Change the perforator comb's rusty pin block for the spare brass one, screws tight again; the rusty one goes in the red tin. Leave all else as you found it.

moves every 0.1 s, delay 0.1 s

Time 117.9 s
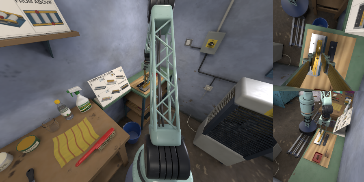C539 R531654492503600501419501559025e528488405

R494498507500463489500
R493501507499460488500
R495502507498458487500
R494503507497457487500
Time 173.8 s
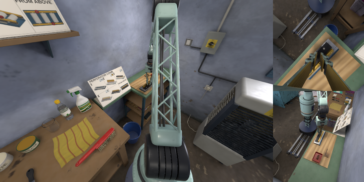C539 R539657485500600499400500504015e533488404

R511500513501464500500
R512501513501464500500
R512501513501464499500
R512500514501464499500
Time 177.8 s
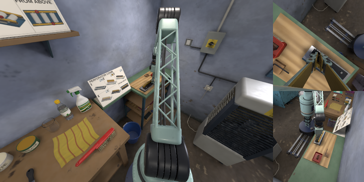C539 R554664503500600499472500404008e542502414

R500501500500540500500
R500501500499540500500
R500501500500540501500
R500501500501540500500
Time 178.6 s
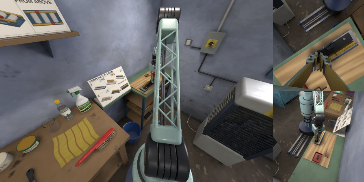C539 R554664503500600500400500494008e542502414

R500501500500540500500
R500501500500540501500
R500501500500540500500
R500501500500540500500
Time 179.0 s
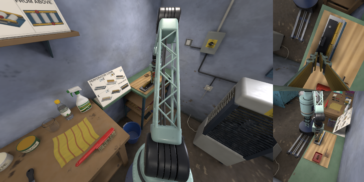C539 R554664503500600500415500553008e542502414

R499501500500540500500
R500501500500540501500
R500501500500540501500
R500501500500540500500
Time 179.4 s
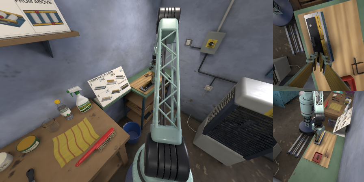C539 R554664503500600500462500593008e542502414

R499501500500540500500
R499501500500540500500
R499501500500540500500
R499501500500540500500
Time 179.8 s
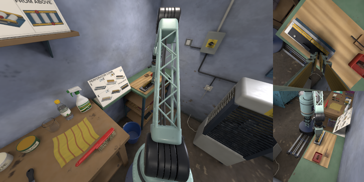C539 R554664503500600500523500597008e542502414

R500501500500540501500
R500501500500540501500
R500501500500540500500
R499501500500540499500
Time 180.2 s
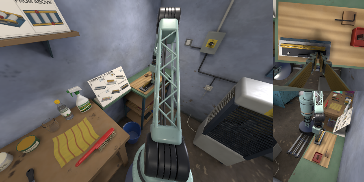C539 R554664503500600500575500566008e543502414

R499501500500540500500
R499500500500539501500
R500500500500527500500
R500500500500510500500
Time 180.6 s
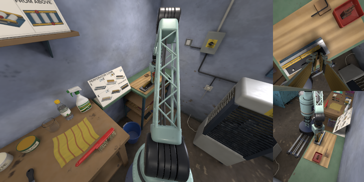C539 R554664503500600500599500514008e542502414

hold
hold
R500500500500500500510
R500500500500500500506
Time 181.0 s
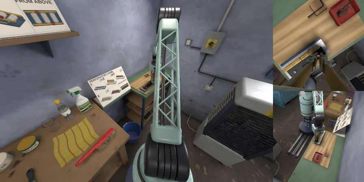C539 R554664503500600500599500510008e542502414

hold
hold
hold
hold
R500501500500494500500
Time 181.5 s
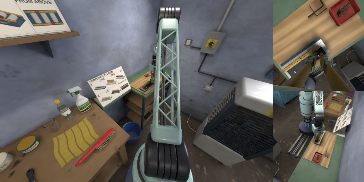C539 R554664503500600500599500510014e542502414

R500501500500478500500
R499500500500464500500
R499500500500460500500
R500500500500460500500
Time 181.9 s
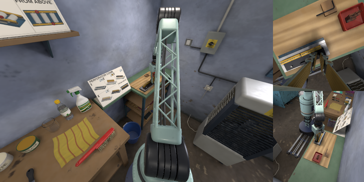C539 R554664503500600500592500539014e542502414

R501500501500460500500
R500500501500460500500
R500500500500460500500
R500500499500459500500
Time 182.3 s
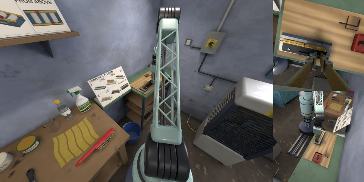C539 R554664503500600500553500585014e542502414

R500500500500459500500
R500500500500460500500
R500500500500460500500
R500500500500460500500
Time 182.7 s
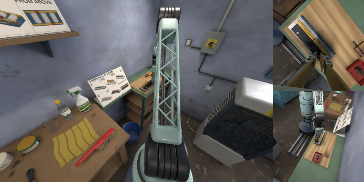C539 R554664503500600500493500600014e542502414

R500500500500460500500
R500500500500460500500
R500500500500460500500
R500500500500460500500
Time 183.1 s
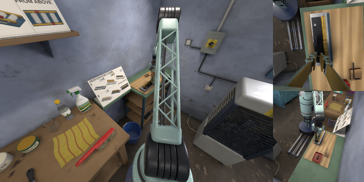C539 R554664503500600500436500577014e542502414

R500499500500460500500
R500499500500460500500
R500500500500460500500
R500501500500460500500
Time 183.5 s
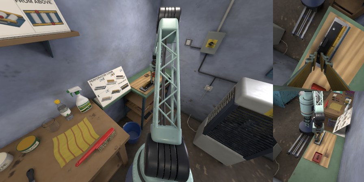C539 R554663503500600500403500526014e542502414

R500500500500460500500
R500500500500460500500
R500500500500460500500
R500500500500460500500
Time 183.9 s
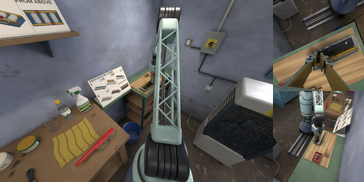C539 R554664503500600500406500465014e543502414

R500500500500460500500
R500500500500460500500
R500500500500460500500
R500500500500460500500
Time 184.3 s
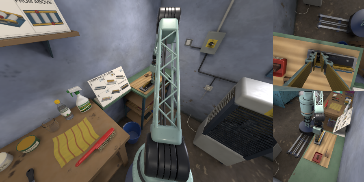C539 R554664503500600500444500417014e543502414

R500500500500459500500
R500500500500460500500
R500500500500460500500
R500500500500460500500
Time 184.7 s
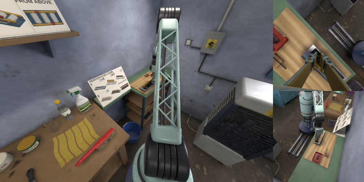C539 R554664503500600500502500400014e542502414

R500500500500460500500
R500500500500460500500
R500500500500460500500
R500500500500460500500
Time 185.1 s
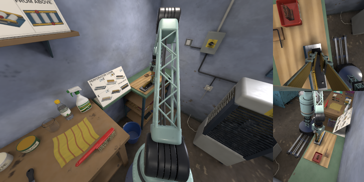C539 R554664503500600500560500420014e542502414

R500500500500460500500
R500500500500471500500
R500500500500487500500
hold
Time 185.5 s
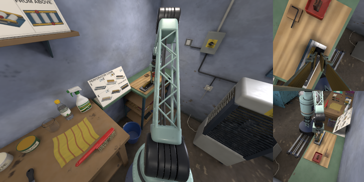C539 R554664503500600500593499463014e542502414

hold
R500500500500501500486
hold
hold
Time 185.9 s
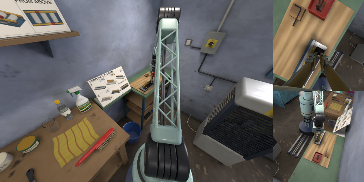C539 R554664503500600500594499465014e542502414

hold
hold
hold
R500500500500504500500
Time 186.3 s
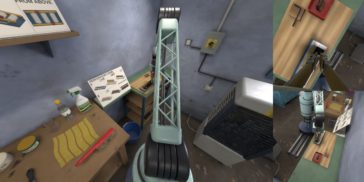C539 R554664503500600500594499465009e542502414

R500500500500519500500
R500500500500533500500
R500500500501539500500
R500500500501540500500
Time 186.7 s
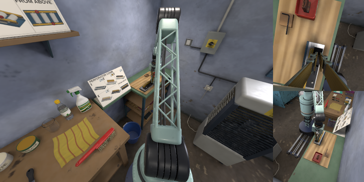C539 R554664503500600500576499435009e542502414

R500500500500540500500
R500500500499540501500
R500500500500540500500
R500500500501540500500
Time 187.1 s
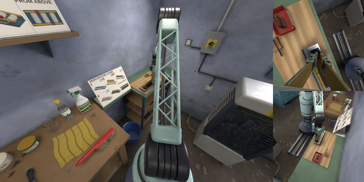C539 R554664503500600499524500403009e542502414

R500500500500540500500
R500500500500540500500
R500500500500540500500
R500500500500540500500
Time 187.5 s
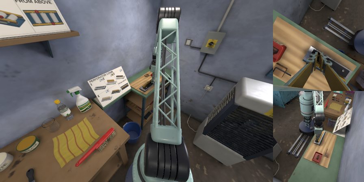C539 R554664503500600500464500407009e542502414

R500500500500540501500
R500500500500540500500
R500500500500540500500
R500500500500540500500
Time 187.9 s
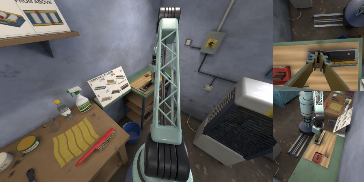C539 R554664503500600500416500445009e542502414

R500500500500540500500
R500500500500540500500
R500500500500540500500
R500500500500540500500
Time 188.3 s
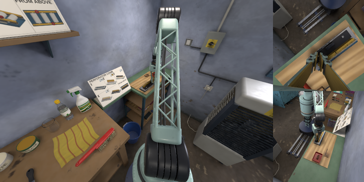C539 R554664503500600500400500504009e542502414

R500500500500540500500
R500500500500541500500
R500500500500541500500
R500500500500540500500
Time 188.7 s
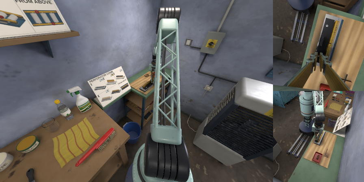C539 R554664503500600500421500561009e542502414

R500500500500540500500
R500500500500540500500
R500500500500540500500
R500500500500540500500
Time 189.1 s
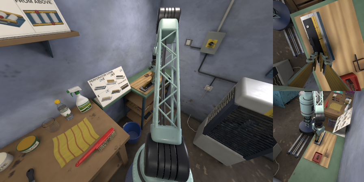C539 R554664503500600500471500596009e542502414

R500500500500540500500
R500500500500540500500
R500500500500540500500
R500500500500540500500
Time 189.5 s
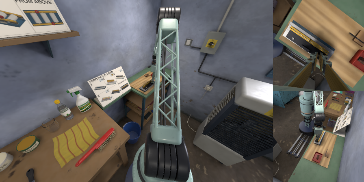C539 R554664503500600500532500595009e542502414

R500499500500540500500
R500499500500540500500
R500499500500540500500
R500499500500540500500
